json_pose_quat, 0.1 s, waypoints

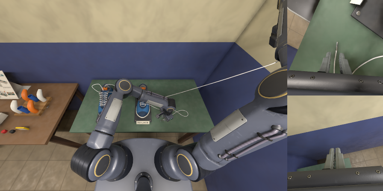R 397 -566 587, -9 -64 -77, -99 14 0, 3. L 360 -172 44, 0 0 -100, 89 45 0, 20. Base. Head 0 54. Camera 46 -2 802, 59 0 -81, 0 -100 0
{"right": {"position": [0.397, -0.566, 0.587], "rotation": [0.258, 0.617, -0.709, 0.224], "gripper": 0.003}, "left": {"position": [0.360, -0.172, 0.044], "rotation": [0.001, 0.525, 0.851, 0.001], "gripper": 0.020}, "base": [0.000, 0.000, 0.000], "head": [0.000, 0.942]}

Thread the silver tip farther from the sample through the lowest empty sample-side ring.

{"right": {"position": [0.396, -0.565, 0.588], "rotation": [0.256, 0.615, -0.712, 0.223], "gripper": 0.000}, "left": {"position": [0.361, -0.172, 0.044]}, "head": [-0.006, 0.942]}
